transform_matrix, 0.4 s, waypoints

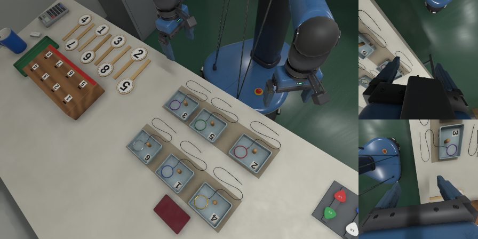R 451 65 134, 3 5 -100, 97 24 4, 94. L 352 415 95, 8 2 -100, -82 57 -6, 94. Camera 686 550 699, -11 -44 -89, -77 61 -20
right matrix: -0.238 0.971 0.031 0.451 0.970 0.236 0.053 0.065 0.044 0.043 -0.998 0.134; gripper: 0.094
left matrix: -0.567 -0.820 0.081 0.352 -0.822 0.570 0.015 0.415 -0.059 -0.058 -0.997 0.095; gripper: 0.094

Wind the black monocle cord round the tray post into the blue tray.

left matrix: -0.516 -0.854 0.074 0.360 -0.855 0.518 0.013 0.402 -0.049 -0.057 -0.997 0.094; gripper: 0.073
